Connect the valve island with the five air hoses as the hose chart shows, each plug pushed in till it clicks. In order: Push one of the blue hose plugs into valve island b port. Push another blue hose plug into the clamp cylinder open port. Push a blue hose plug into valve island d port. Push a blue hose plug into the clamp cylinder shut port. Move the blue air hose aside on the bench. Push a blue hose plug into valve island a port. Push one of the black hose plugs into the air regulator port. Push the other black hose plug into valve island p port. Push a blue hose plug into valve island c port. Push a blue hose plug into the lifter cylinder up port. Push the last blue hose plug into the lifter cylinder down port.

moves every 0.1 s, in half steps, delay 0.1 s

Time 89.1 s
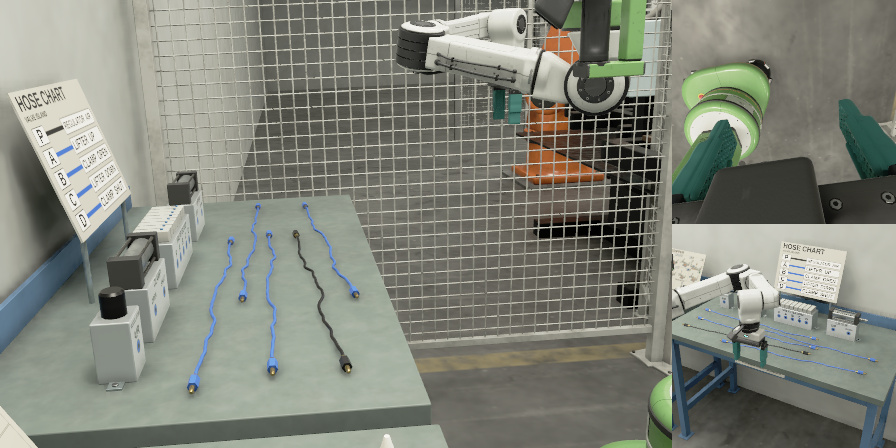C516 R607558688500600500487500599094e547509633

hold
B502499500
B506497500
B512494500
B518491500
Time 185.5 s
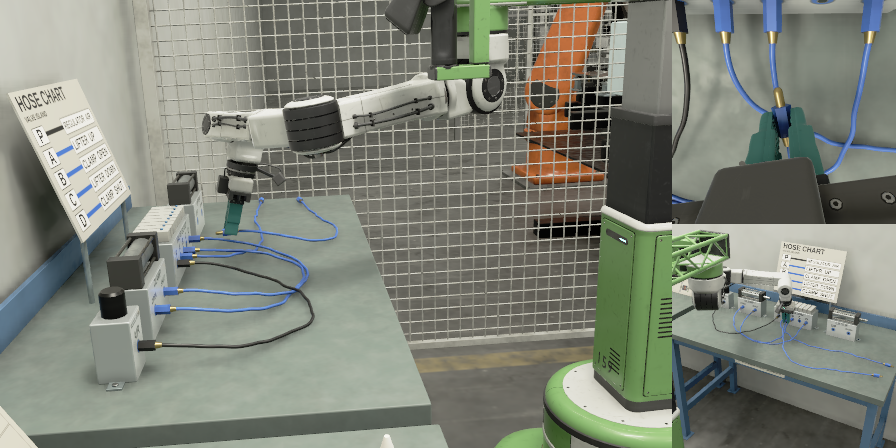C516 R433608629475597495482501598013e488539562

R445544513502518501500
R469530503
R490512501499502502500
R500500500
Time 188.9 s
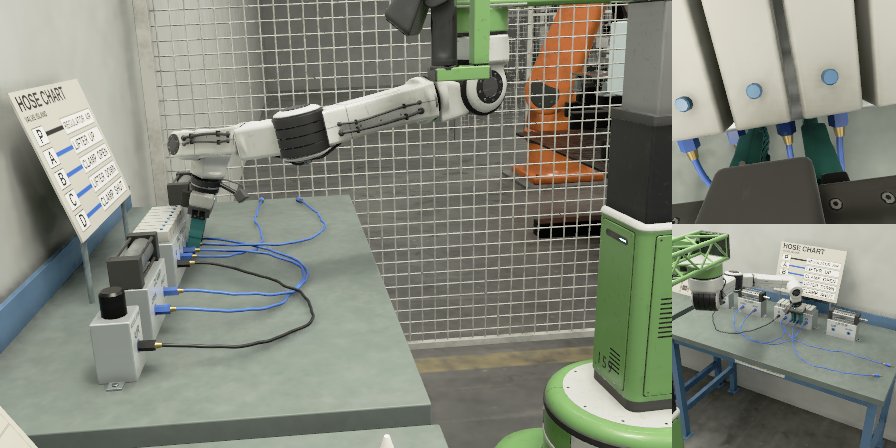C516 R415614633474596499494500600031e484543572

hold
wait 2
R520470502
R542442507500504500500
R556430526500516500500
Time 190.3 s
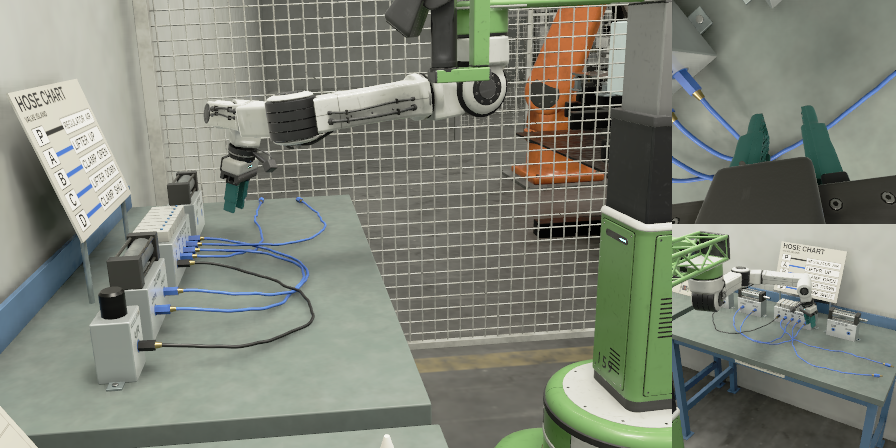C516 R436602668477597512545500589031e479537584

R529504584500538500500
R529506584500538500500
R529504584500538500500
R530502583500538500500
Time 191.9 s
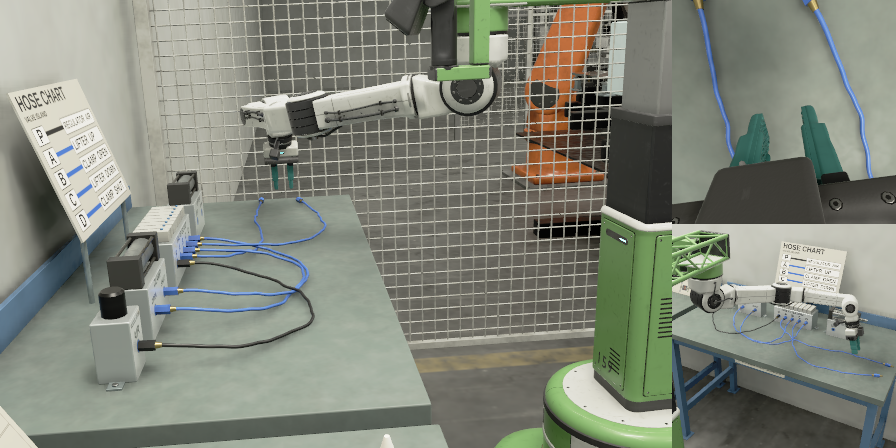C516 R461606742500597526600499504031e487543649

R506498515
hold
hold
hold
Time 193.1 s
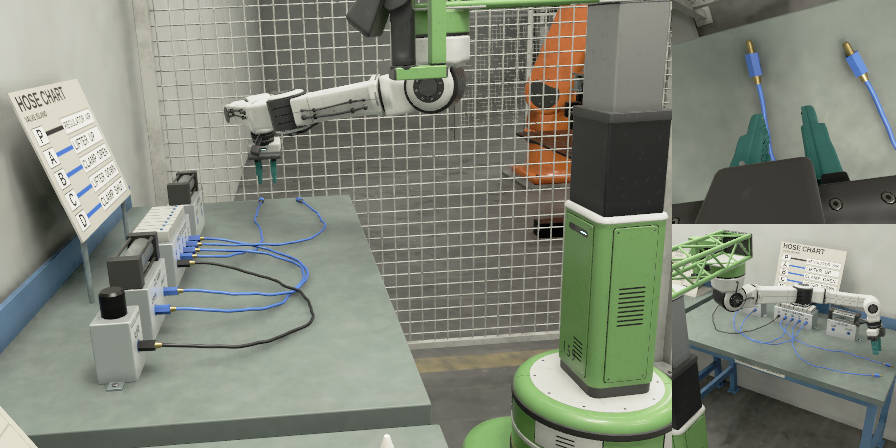C516 R442606764500596526600499502031e469543670

B514479500
hold
hold
hold
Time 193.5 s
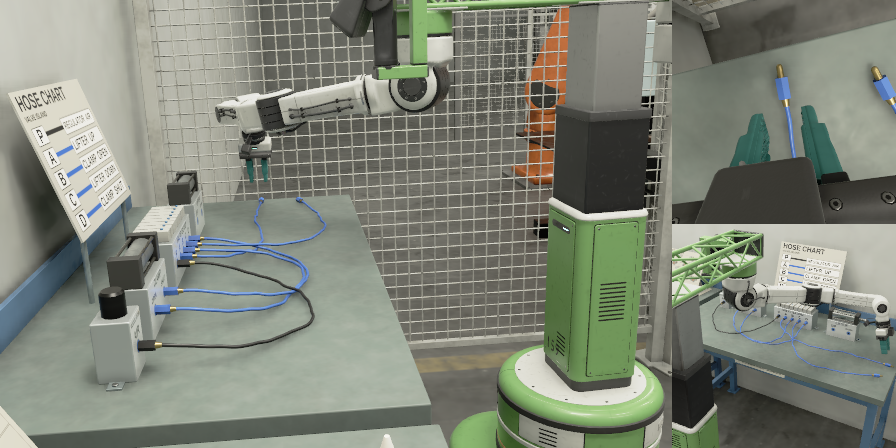C516 R439605768500596526600499502031e465544675

hold
hold
hold
R500504500
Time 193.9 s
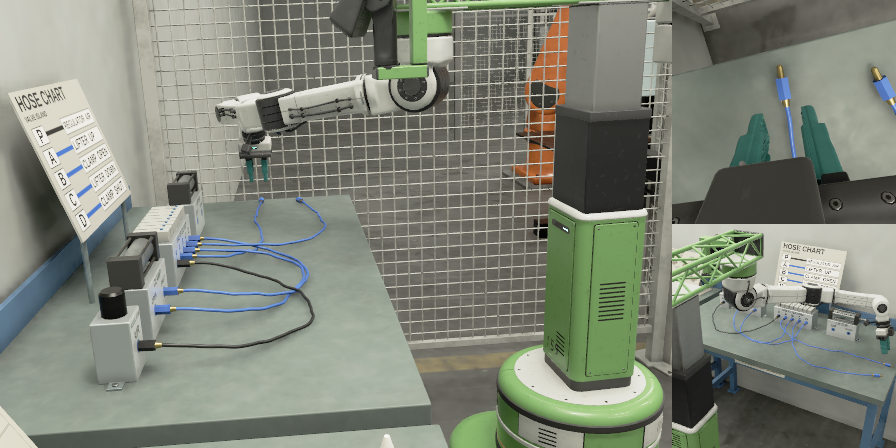C516 R438606769500596526600499502031e465544675

R502524505
R502548513
R503562515
R501564514
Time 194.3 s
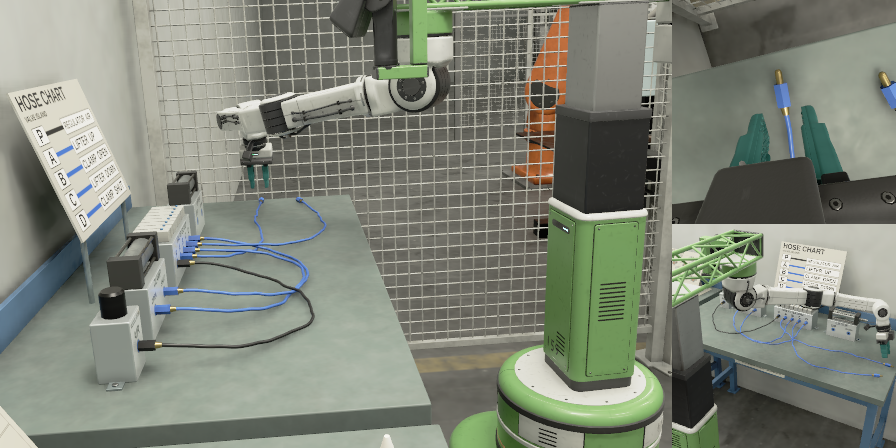C516 R439614770500596526600499502031e468548679

R501556514
R500544512
R499524506499500502500
hold
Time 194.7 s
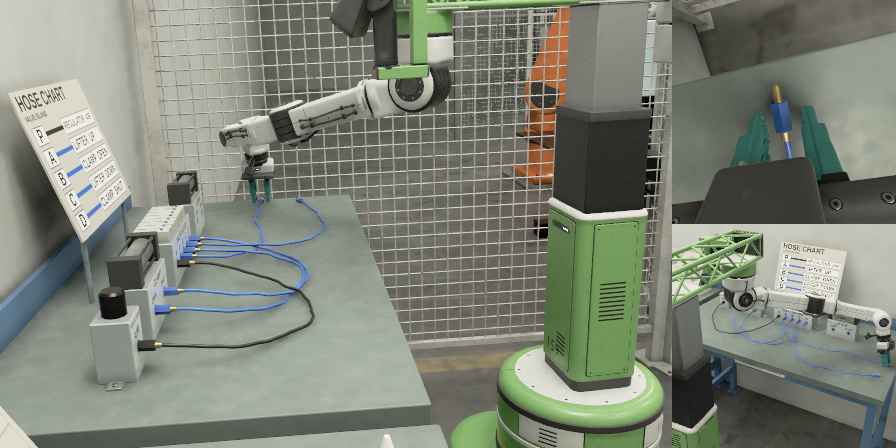C516 R439624773500597526600499502031e473552684

hold
R500498500500500500468
hold
hold
hold
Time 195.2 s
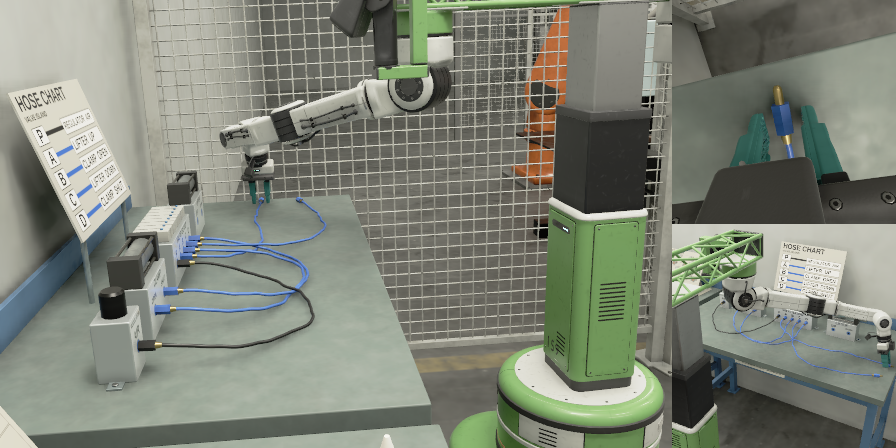C516 R438624773500597526600500502029e473552684

hold
hold
hold
hold
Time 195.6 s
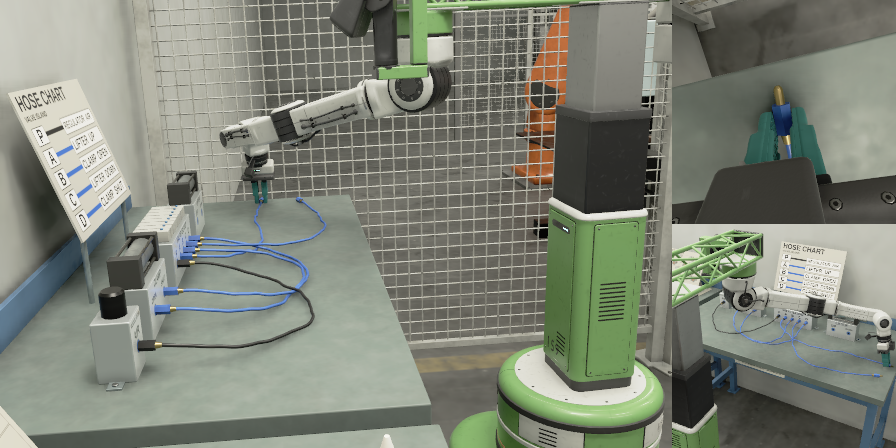C516 R438624773500597526600500502015e473552684

R500466491500494500500
R500434479500484500500
R495420463500474500500e450458436
R496430450500468500500e451458432
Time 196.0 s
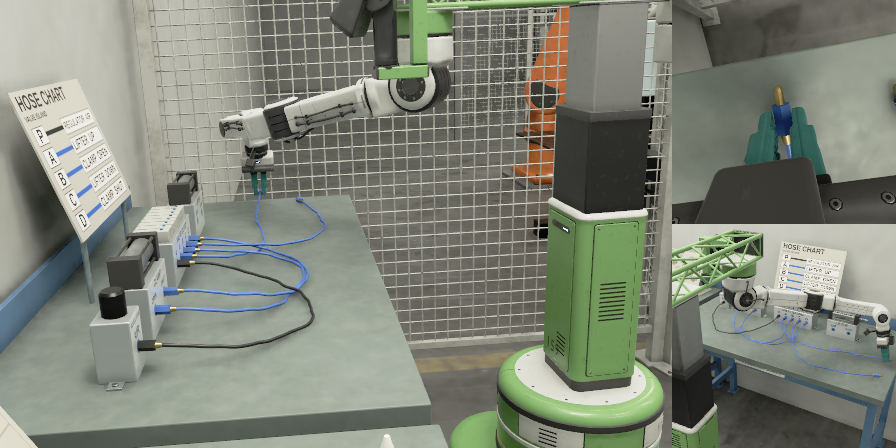C516 R438613769496596526599500513015e466547676

R492448436501464498500e454468425
R489468428499462497500
R487486424499462497500
R488494425498464499500
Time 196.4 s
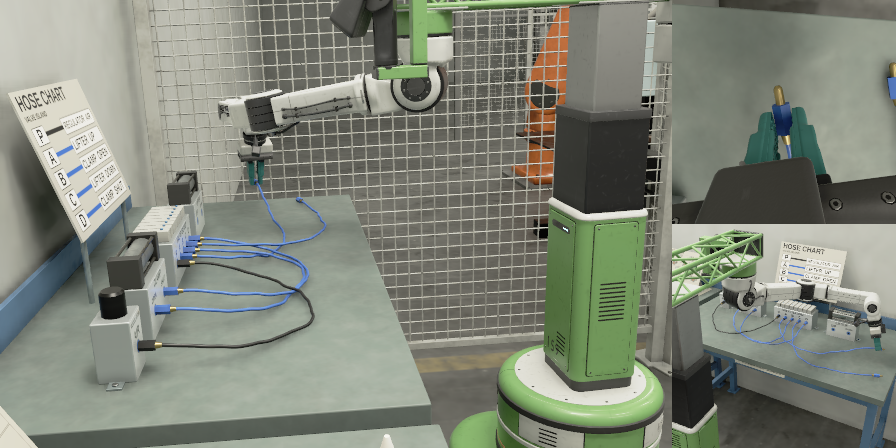C516 R436605755490596525592500539015e458542659

R488500425498464499500
R489500428500464500500e483490436
R489500428500462500500
R490498431498462499500
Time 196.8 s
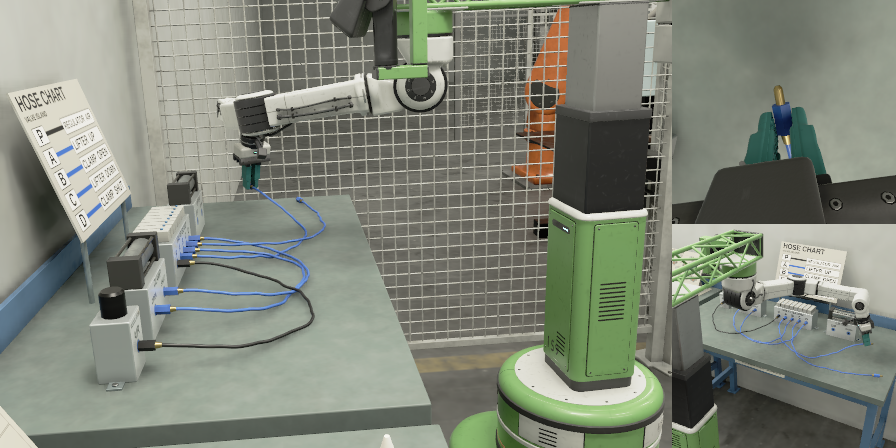C516 R434605739484596521578500562015e455541645

R490500431498462499500
R490500431500464500500
R488500430500464500500e496494445
R490500431498464499500e498492446
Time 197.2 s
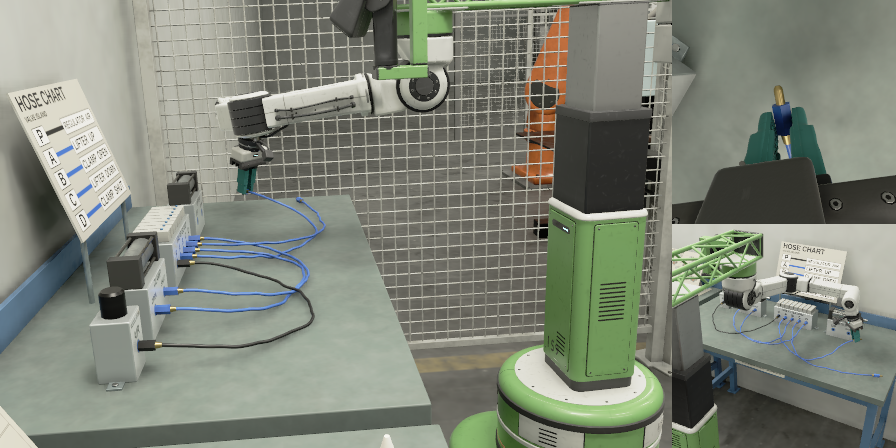C516 R432605724479596516559500581015e454541633

R490498431498462499500e499494447
R489500428500462500500e501496444
R490500426500464500500e503496445
R489500424498464499500e505498446
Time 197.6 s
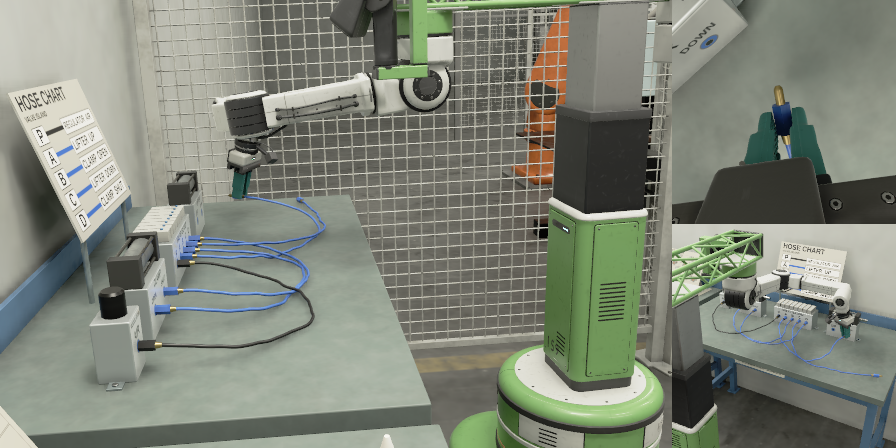C516 R430605709475596510534499594015e454540621

R489500421498464499500e506498447
R487502420500462500500e509500441
R477514421500462500500e511504447
R469528428501464498500
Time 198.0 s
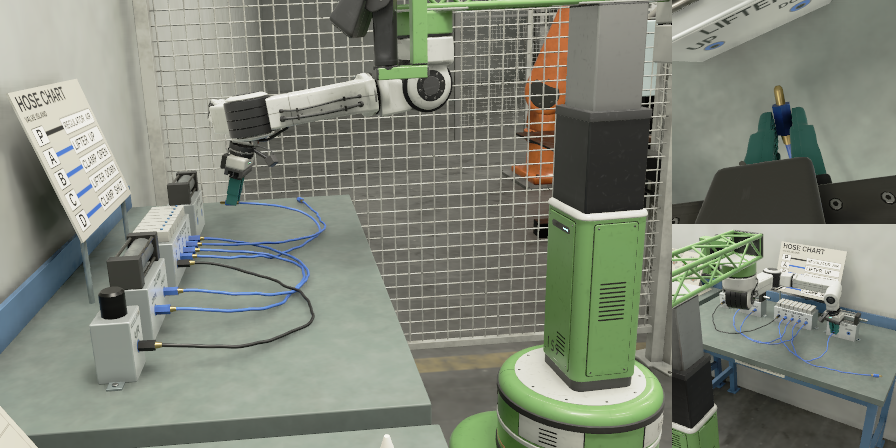C516 R427606692474596503507499600015e456540610

R462542449498474499500
R463546473498484499500
R475530491
R490510497
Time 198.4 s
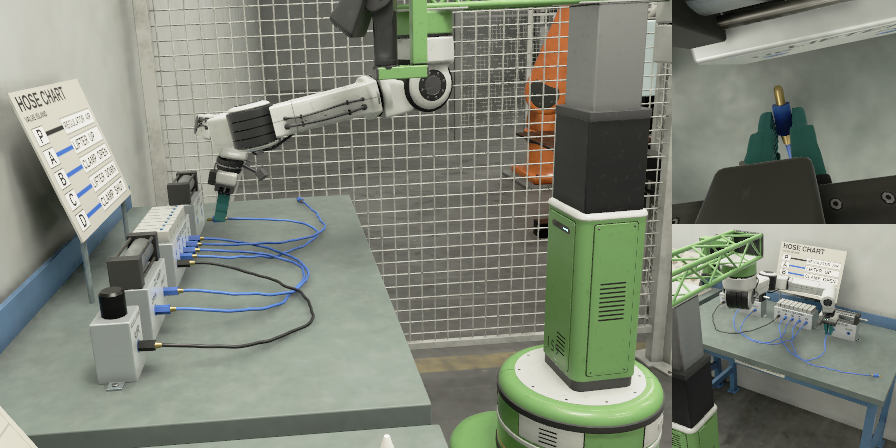C516 R420615685475597498493500600015e458545607

hold
hold
R494496503500498500500
R487494507
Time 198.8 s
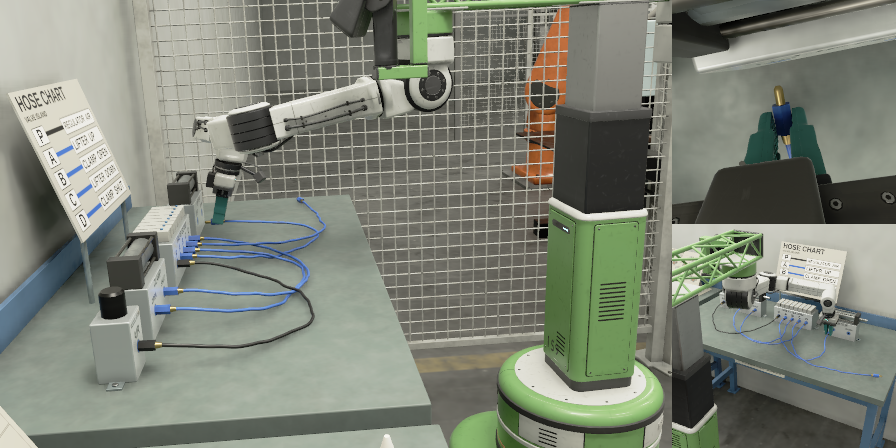C516 R419615685474597498493500600015e458545607

R485496507
R484498505501500503500
R483498502
R482498499
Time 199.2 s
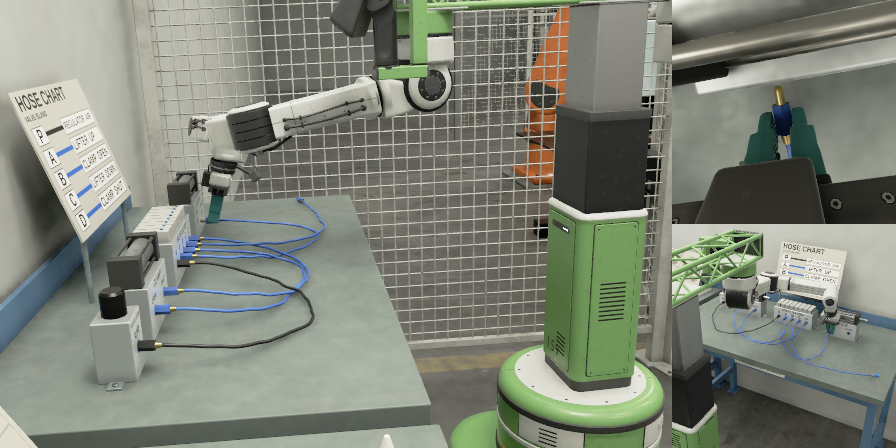C516 R416614686474596498492500600015e457545609

R483498498
R483500498e498494504
R480498498
R476500498
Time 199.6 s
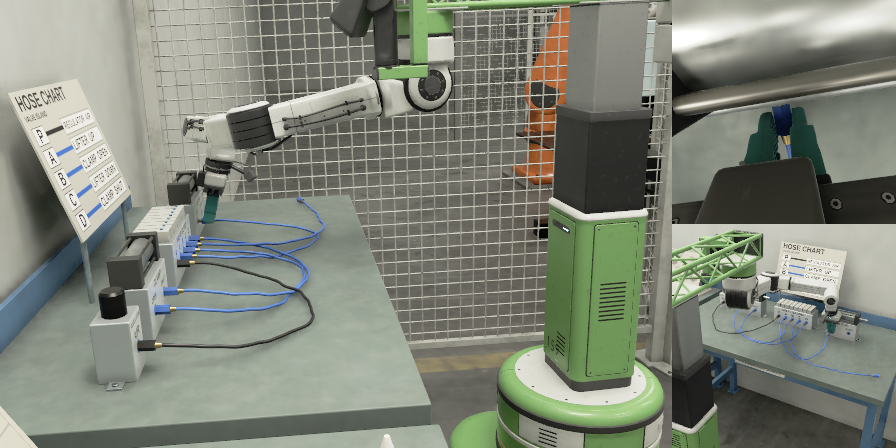C516 R413614685474597498493500600015e457544610

R476500498
R473500499
R474500497
R483500498
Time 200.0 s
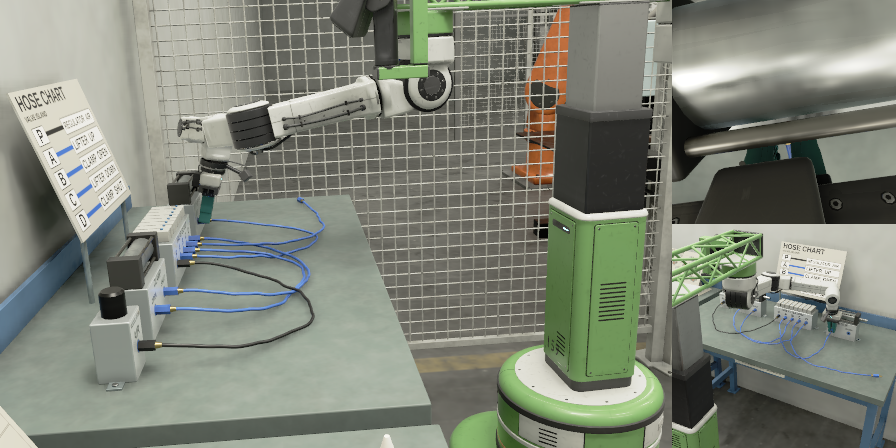C516 R411614685476597498493500600015e457544611

R489500499
R496500500
R500500500
R503498499
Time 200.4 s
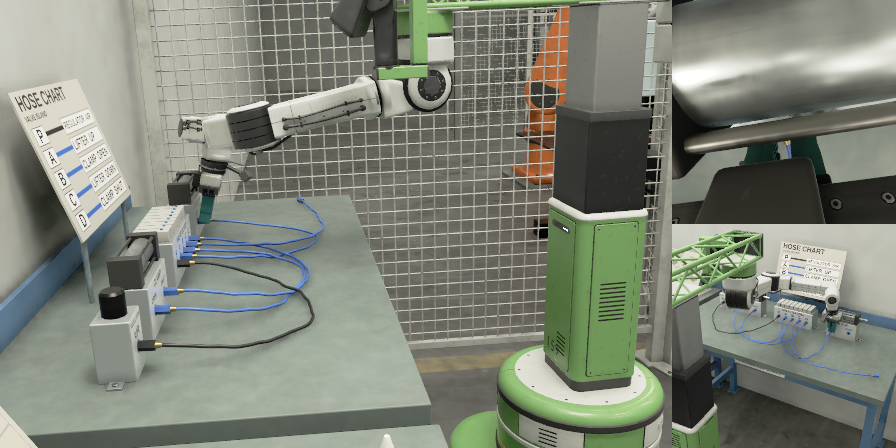C516 R411614685474597499493499600015e457545610

hold
hold
R501498498500498500516
hold
R499498497
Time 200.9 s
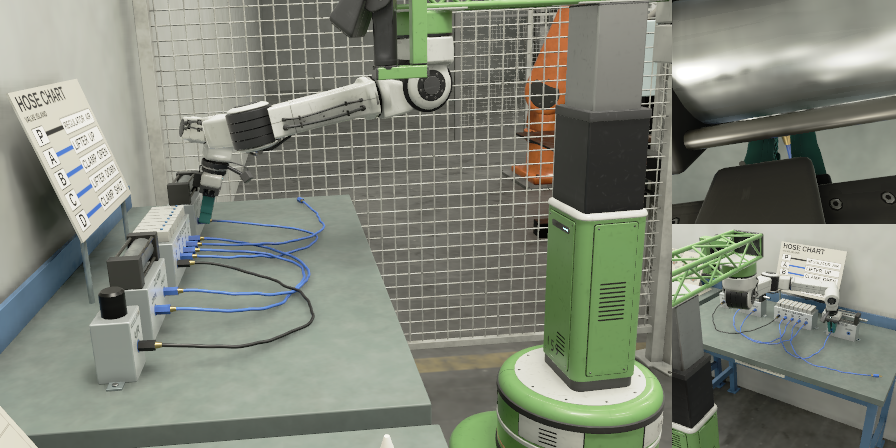C516 R411614685474597499492499600015e457545610

hold
hold
hold
hold
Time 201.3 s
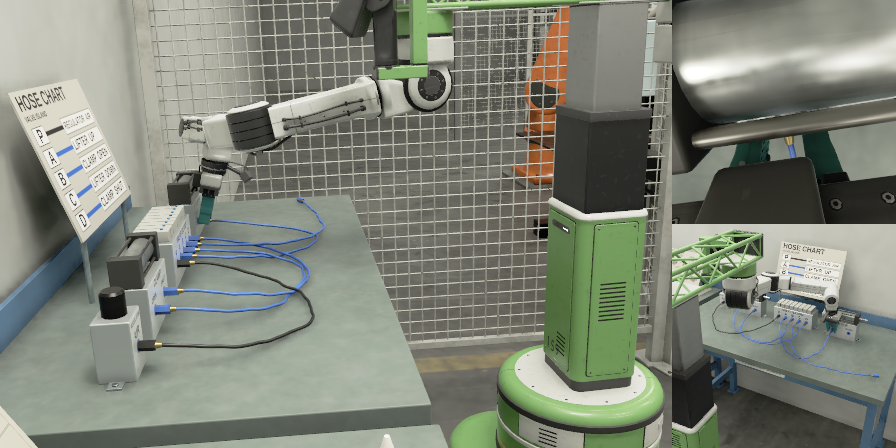C516 R411614685474596499492499600031e457545610

hold
R523468504500502500500
R546438507500508500500e498460483
R565430527500518500500
R573444549498528499500
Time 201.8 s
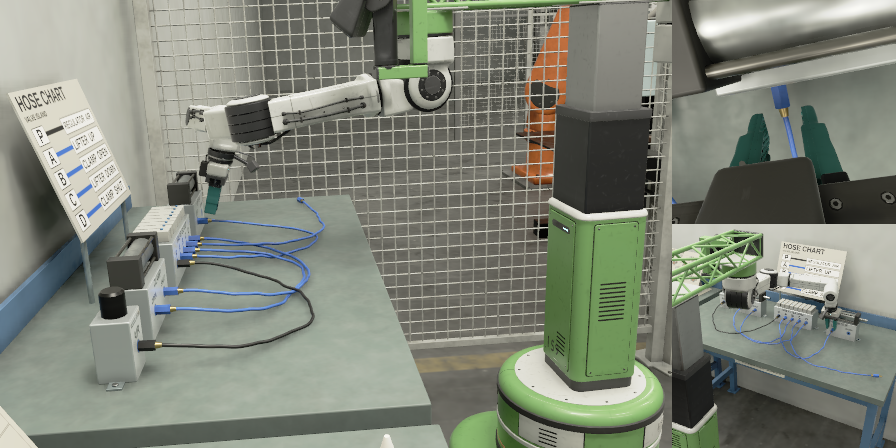C516 R419604687473596500498499600031e456539608

R573470574498536499500
R568492588498538499500e488492560
R565504593500540500500
R562504591500540500500
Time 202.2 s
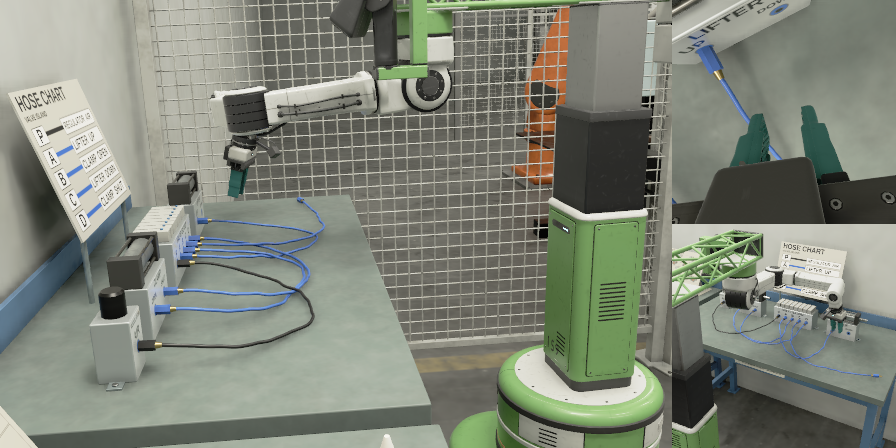C516 R434601705474596507525500597031e454537619

R559504585501540498500
R559504585501540498500e498504565
R557504584500540500500e500500566
R559504585500540500500e504502573
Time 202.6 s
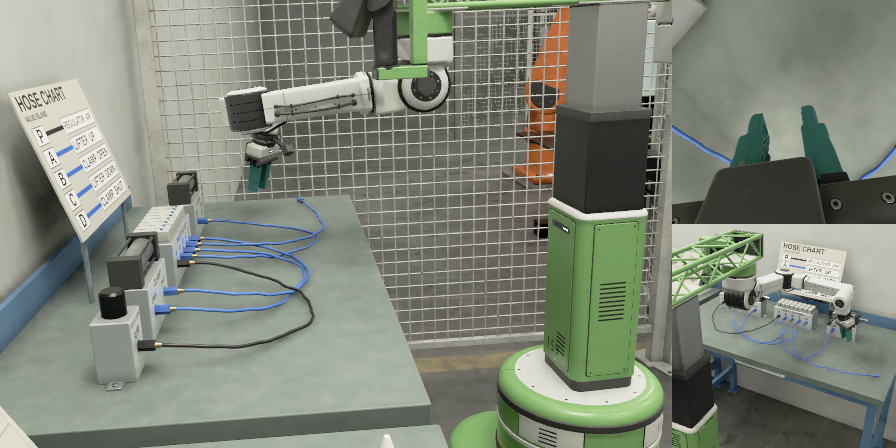C516 R445602723478597514553500585031e453538633

R559506585500540500500e507506575
R559504585500540500500e510504574
R561504588500540500500
R563506589500538500500
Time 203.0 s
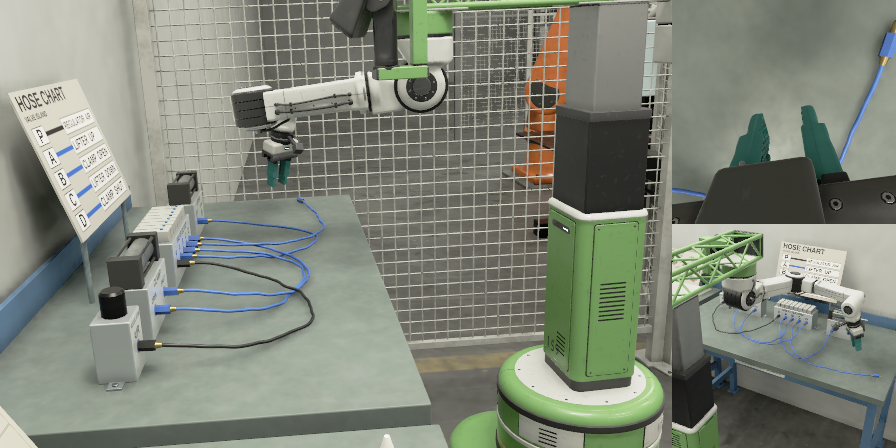C516 R458603742483597519575501566031e455539649

R561516593500538500500
R558526591500536500500e530514583
R547540576502532501500
R532544558502524501500
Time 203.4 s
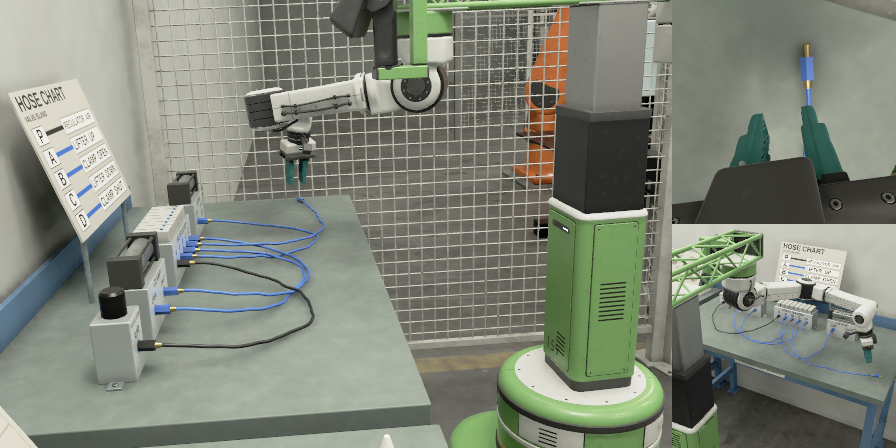C516 R469608760488597522590501544031e461542667

R515530531
R506510510500504500500
hold
hold
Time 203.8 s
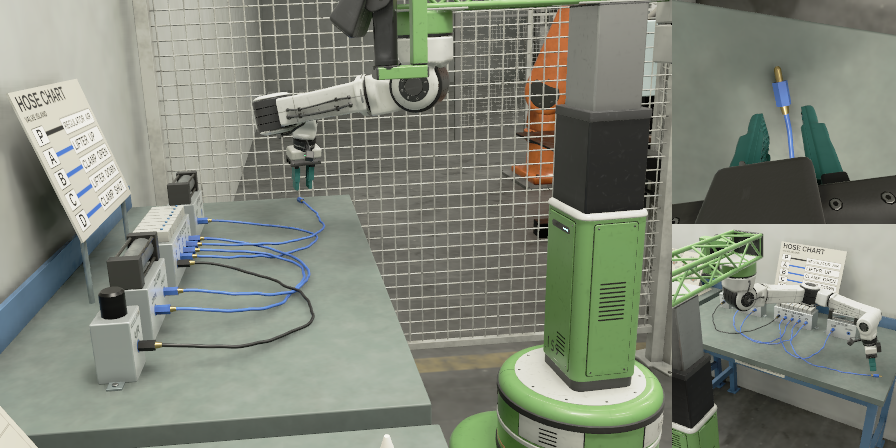C516 R471612765490597523592501539031e463545670

R497514505503500499500
R493530512
R494542515
R495542513503500499500
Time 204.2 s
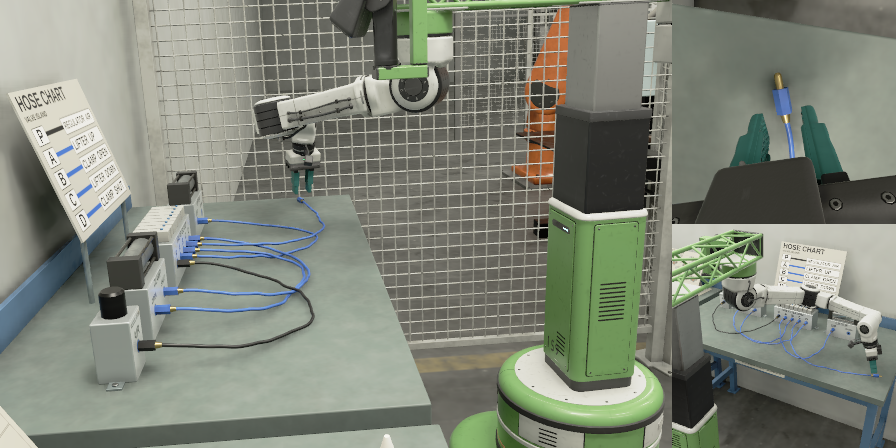C516 R470618767490597524592500539031e465549672

R497536510
R496526507
R500512504
hold
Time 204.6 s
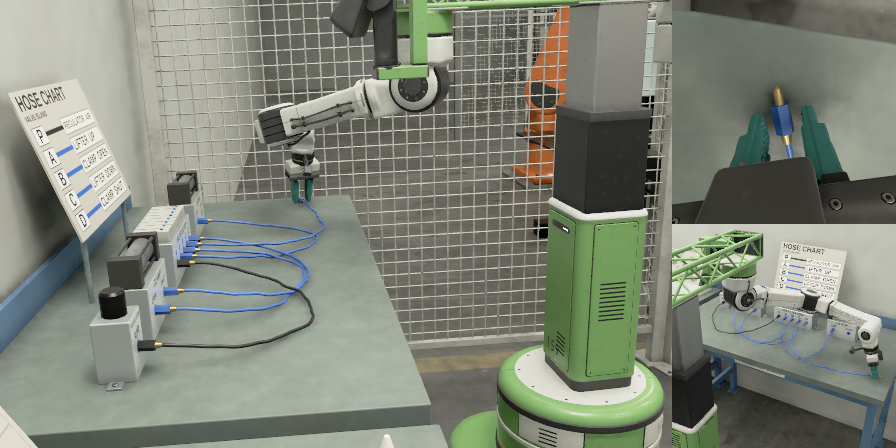C516 R470624768490596525592499539031e466552673

hold
R500498500500500500469
Re499492502
hold
hold
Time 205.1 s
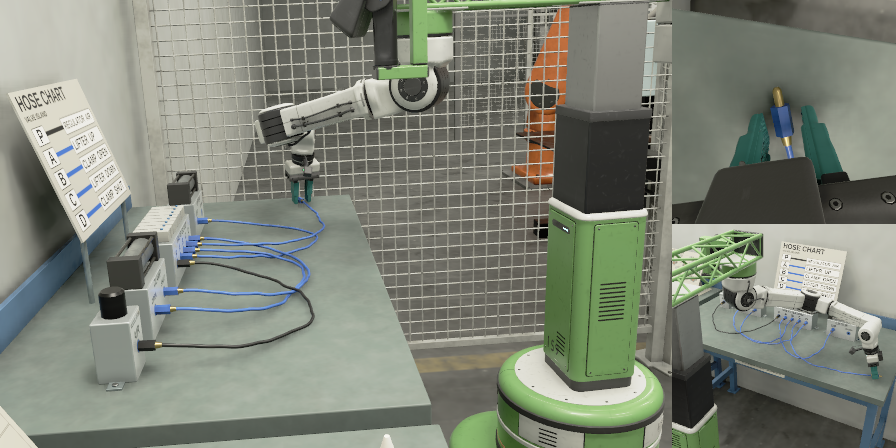C516 R470623768490596525592499539031e466551673

hold
hold
hold
hold
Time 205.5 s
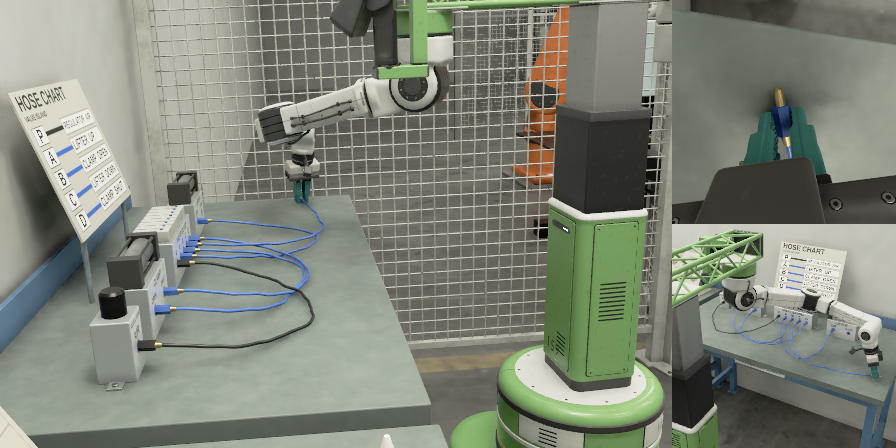C516 R470623768490596525592499539014e466551673

hold
hold
R503466490500494500500
R503430479500486500500
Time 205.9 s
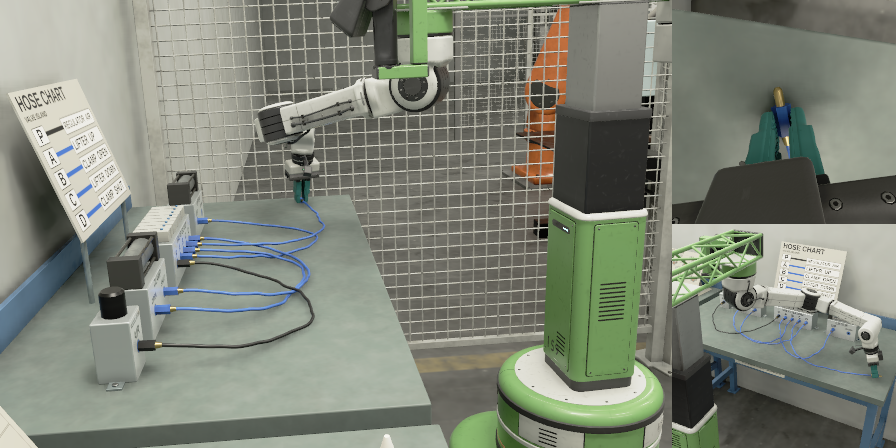C516 R470621768490596525591499540014e465550672

R489412462500476500500e472446471
R475424445498466499500
R459450434498462499500
R447476430498462499500
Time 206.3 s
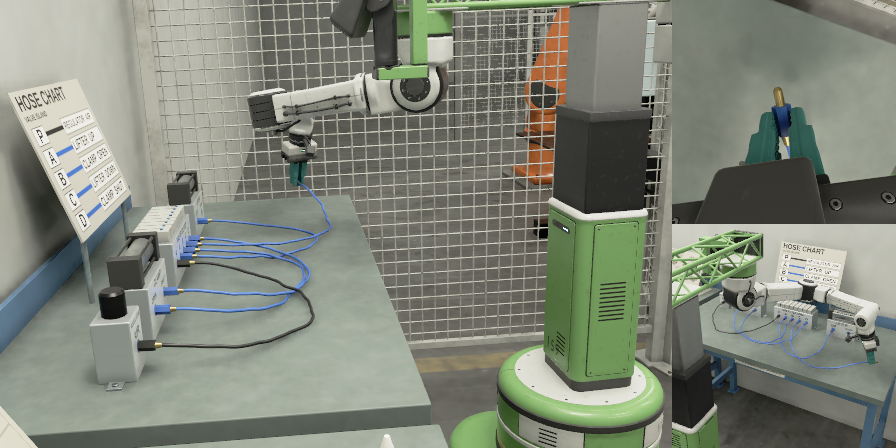C516 R465606757485596522580499560014e459541663

R443492430499462502500
R443496433499462502500
R444498435500462500500e485490448
R444500435500462500500
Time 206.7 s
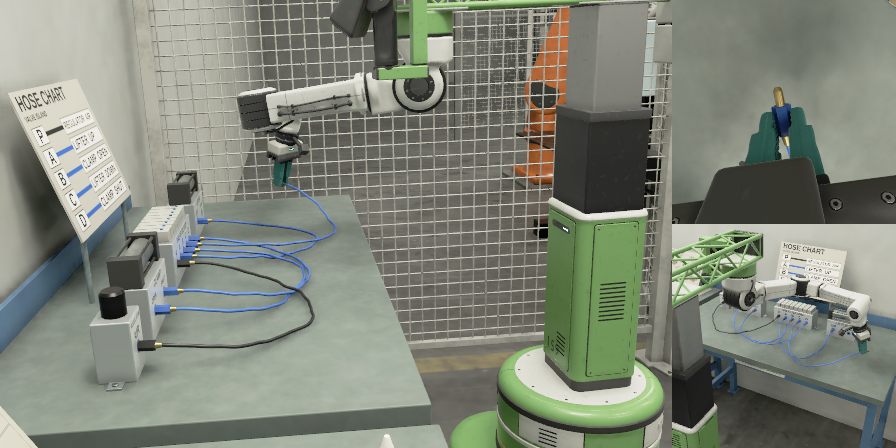C516 R454605742479596517561499579014e456540651

R445500434498462499500
R445500434498462499500
R442498434499462502500
R443498433499462502500
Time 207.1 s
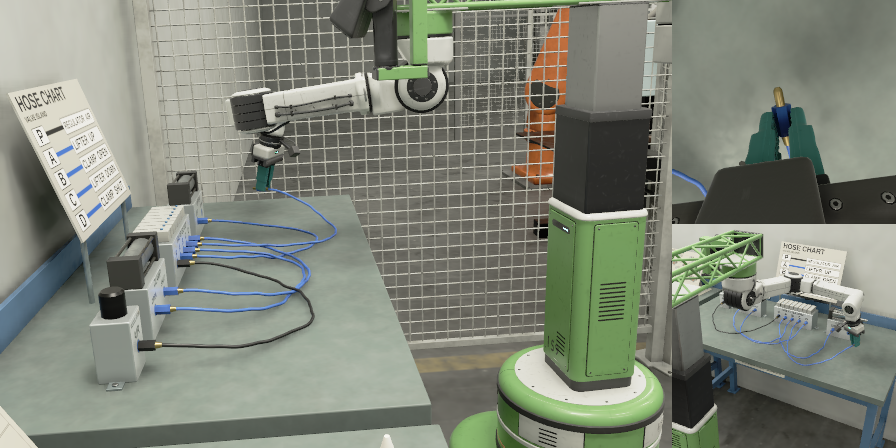C516 R442605728475596510536500593014e454540640

R442500432500462500500e496494450
R438502430500460500500e497496451
R433514431500462500500e499500461
R429528438497464501500e502514467
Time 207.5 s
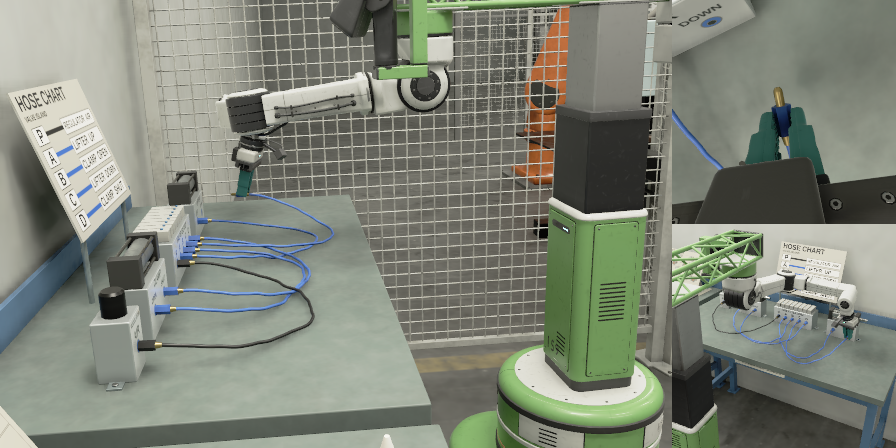C516 R429606713473596503509500600014e454539630

R434540457497474501500e503522486
R448544478500484500500e504524502
R471530491500492500500
R490510497
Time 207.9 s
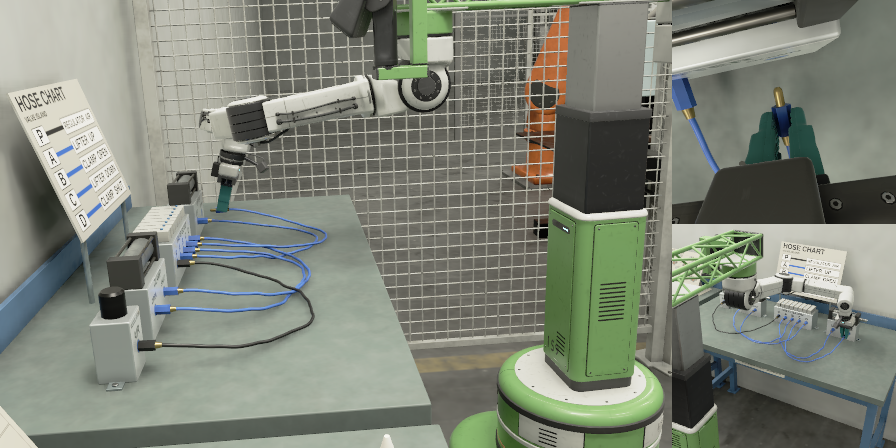C516 R418614707474596498494501600014e454544629

hold
hold
R493500505
R486500508502500501500
